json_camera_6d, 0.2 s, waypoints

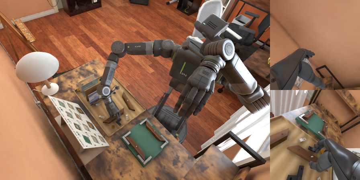R -149 180 1212, -8 59 80, 64 65 -41, 37, tips 15 21 124, 24 73 126, 6 73 125, -10 40 66, -21 39 60. L 147 48 520, -39 85 34, 40 -17 90, 96, tips 15 12 123, 21 -106 124, 4 -106 125, -13 -107 122, -28 -104 102. Base. Camera 1145, 8 -59 -81
{"right": {"position": [-0.149, 0.180, 1.212], "rotation": [0.766, -0.477, 0.430, 0.637, 0.652, -0.412], "gripper": 0.037, "thumb": [0.015, 0.021, 0.124], "index": [0.024, 0.073, 0.126], "middle": [0.006, 0.073, 0.125], "ring": [-0.010, 0.040, 0.066], "little": [-0.021, 0.039, 0.060]}, "left": {"position": [0.147, 0.048, 0.520], "rotation": [-0.825, -0.493, 0.275, 0.404, -0.175, 0.898], "gripper": 0.096, "thumb": [0.015, 0.012, 0.123], "index": [0.021, -0.106, 0.124], "middle": [0.004, -0.106, 0.125], "ring": [-0.013, -0.107, 0.122], "little": [-0.028, -0.104, 0.102]}, "base": [0.000, 0.000, 0.000]}

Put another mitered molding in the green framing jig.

{"right": {"position": [-0.150, 0.190, 1.225], "rotation": [0.767, -0.475, 0.431, 0.636, 0.652, -0.413], "gripper": 0.038, "thumb": [0.015, 0.020, 0.124], "index": [0.023, 0.073, 0.125], "middle": [0.006, 0.073, 0.125], "ring": [-0.010, 0.040, 0.066], "little": [-0.021, 0.039, 0.059]}, "left": {"position": [0.147, 0.049, 0.520], "rotation": [-0.825, -0.493, 0.275, 0.404, -0.175, 0.898], "gripper": 0.096, "thumb": [0.015, 0.012, 0.123], "index": [0.021, -0.106, 0.124], "middle": [0.004, -0.106, 0.125], "ring": [-0.013, -0.107, 0.122], "little": [-0.028, -0.104, 0.102]}, "base": [0.000, 0.000, 0.000]}
